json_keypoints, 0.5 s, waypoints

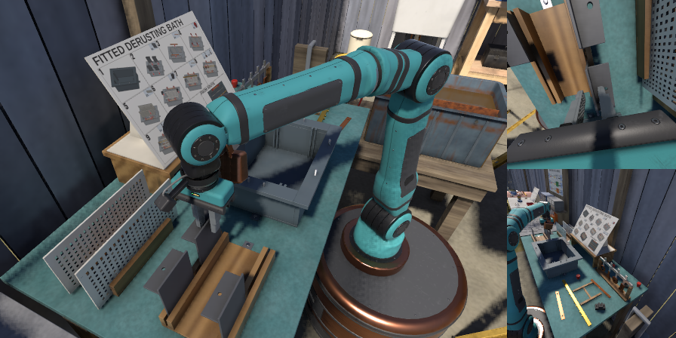R 385 595 129, 0 0 -100, 99 11 0, 25. Base. Camera 84 910 639, 39 -65 -65, -86 -52 0
{"arm": {"points": [384.6, 595.7, 248.6, 362.4, 592.6, 128.6, 406.8, 597.7, 128.6]}, "base": [0.0, 0.0, 0.000]}

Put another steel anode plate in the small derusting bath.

{"arm": {"points": [384.8, 595.5, 254.1, 374.9, 593.9, 134.1, 394.7, 596.2, 134.1]}}
